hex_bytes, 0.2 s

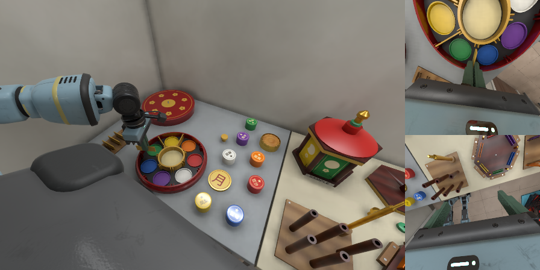R 401 258 -5, 0 100 1, 83 1 -56, 110. L -212 463 387, 0 100 1, -10 1 -100, 2. Base. Head 34 46. Camera 540, 0 72 69, 100 0 0

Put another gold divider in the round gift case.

8008008008008008000008258218478018097D4FFF800800800800800
